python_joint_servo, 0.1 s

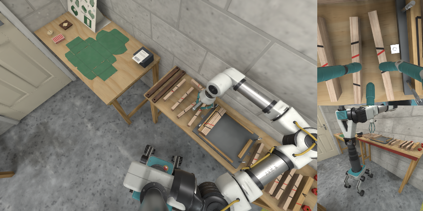R joints 112 43 -105 105 -78 80 32, 499 -104 930, 3 7 -100, -89 -46 -6, 35, tips 0 -23 199, 21 12 199, -20 12 200. Torso joints 284. Base. Head 20 69. Camera 110 11 1783, 34 13 -93, 34 -94 -1
arm.servo_j([1.962, 0.753, -1.830, 1.831, -1.368, 1.397, 0.558])
arm.gripper.move(0.035)
arm.move_thumb(0.000, -0.023, 0.199)
arm.move_index(0.021, 0.012, 0.199)
arm.move_middle(-0.020, 0.012, 0.200)
torso.move(0.284)
base.move(0.000, 0.000, 0.000)
head.move(0.342, 1.196)

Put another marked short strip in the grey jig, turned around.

arm.servo_j([1.938, 0.656, -1.816, 1.766, -1.374, 1.434, 0.215])
arm.move_middle(-0.021, 0.013, 0.200)
torso.move(0.282)
